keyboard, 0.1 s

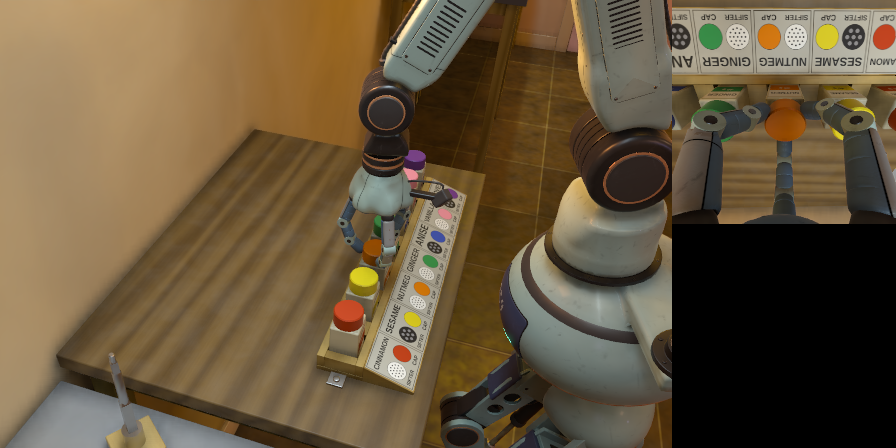R 87 626 749, 2 100 -2, -74 0 -67, 35, tips 0 -24 146, 23 13 145, -22 13 145. Base. Camera 1570, 2 61 79, 100 -4 0

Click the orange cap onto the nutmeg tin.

> f3 x15 thumb 0 2 -1 index -1 -1 -1 middle 2 -2 -2
